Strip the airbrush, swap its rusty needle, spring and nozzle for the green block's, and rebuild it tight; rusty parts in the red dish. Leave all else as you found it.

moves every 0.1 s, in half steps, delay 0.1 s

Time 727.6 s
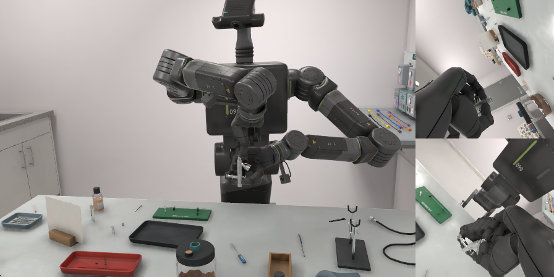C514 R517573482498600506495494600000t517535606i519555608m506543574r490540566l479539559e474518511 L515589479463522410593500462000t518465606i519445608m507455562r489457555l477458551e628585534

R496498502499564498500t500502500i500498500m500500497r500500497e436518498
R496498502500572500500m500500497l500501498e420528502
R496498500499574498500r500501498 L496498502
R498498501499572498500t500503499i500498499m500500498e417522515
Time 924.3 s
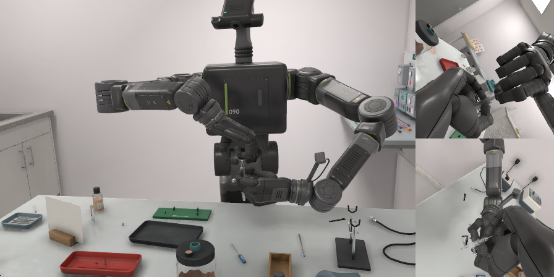C514 R518578480506600504600493504007t518531607i518563608m507544574r490540566l478539559e429535522 L516583483429479567569498572000t518464606i519445608m507455562r489457555l477458551e617557513

R505498507498392496500
R504498505499392498500e610496456
R502498505497392499500
R501496506497400499500e612480470
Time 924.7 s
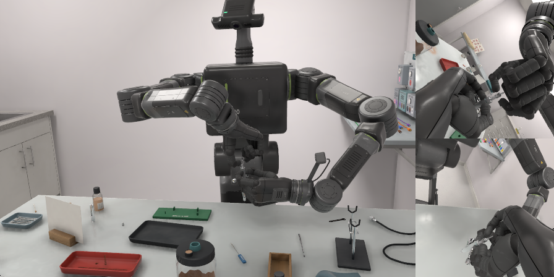C514 R519578481506600507569491572007t518531607i518563608m507544574r490540566l479539560e447540513 L516583483429479567569498572000t518464606i519445608m507455562r489457555l477458551e617557513

R501498506497414499500
R498498505496424502500e583466490 Le497498499
R497500503496430502500e572440499
R497496503498436501500e572418505
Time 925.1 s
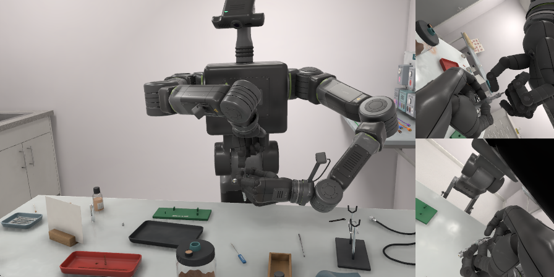C514 R519578482502600509515491598007t518531607i518563608m507544574r490540566l479539560e466536509 L516583483429479567569498572000t518464606i519445608m507455562r489457555l477458551e617557513

R497496503497450499500e558432507
R496496502497472499500
hold
hold
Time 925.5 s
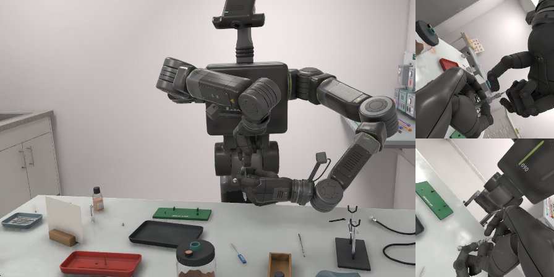C514 R519578482500600508486492599007t518531607i518563608m507544574r490540566l479539560e476523510 L517583483429478567569498572000t518464606i519445608m507455562r489457555l477458551e617557513

hold
R500498504t499502500i500498500
R502498505500504500500t500505500i501495500
R502498504500506500500
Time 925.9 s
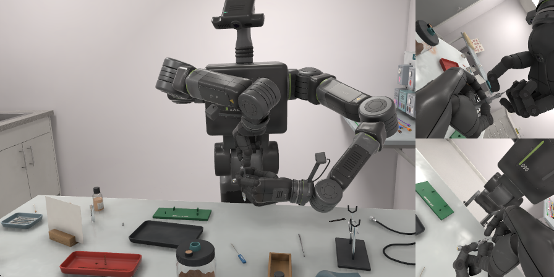C514 R519578482500600508486492599006t517532607i518562608m507544574r490540566l479539560e476523510 L516583483429479567569498572000t518464606i519445608m507455562r489457555l477458551e617557513

R499500503500510500500i500495500e498498501
R497498503500522500500i500495500e487494501
R497498503500534500500t499501500i500495500
R498498501500552500500t500497500i501497500
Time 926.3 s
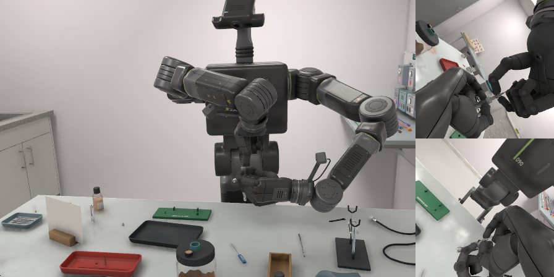C514 R519578482501600508498492600000t518536607i519556608m507544574r490540566l479539560e475522510 L516583483429479567569498572000t518464606i519445608m507455562r489457555l477458551e617557513

R498498501500564500500t500501498i500498498l500500499e438516499
R498498501501572502500t501505496i501496496m500500497r500500497l500500497e423526504
R496498502501574502500t501507496i501494496e416534507
R496498500500572500500m500500497r500500497
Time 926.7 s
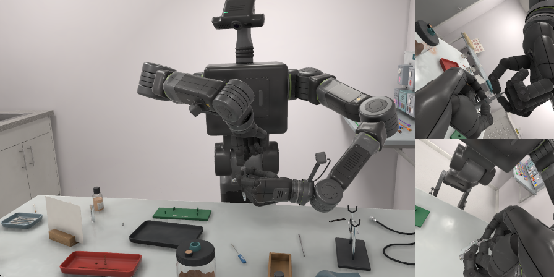C514 R519578481503600507543492590000t518536606i519554607m507544572r490540564l479539558e463525511 L516583483429479567569498572000t518464606i519445608m507455562r489457555l477458551e617557513

R498498501502572499500t501506498i501493497m500500497r500500497l501500498e420520518
R498496501502574499500m500500497l501501498
R498498501500574500500t501507497m500500497r500500497l501501498
R497498499501572502500m500500497r500500497l500500498
